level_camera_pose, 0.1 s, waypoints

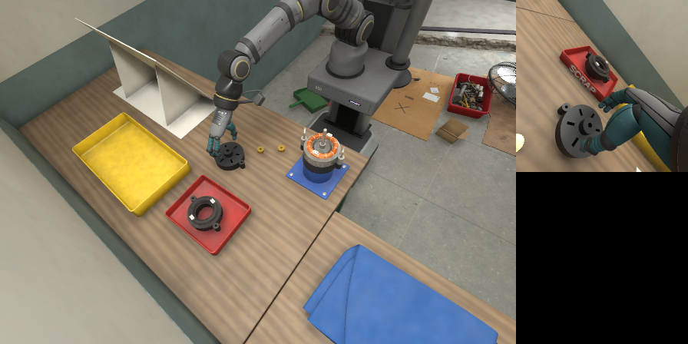R -147 557 447, 0 100 0, -59 0 -80, 62, tips 13 2 104, 20 75 105, 6 77 105. Base. Camera 1420, -8 84 53, 100 10 0
R463639362500600500441500420062t500500500i500500500m500500500 B500500500

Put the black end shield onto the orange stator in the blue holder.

R463644362500600500441500419044t500508500i500493500m500493500 B500499500
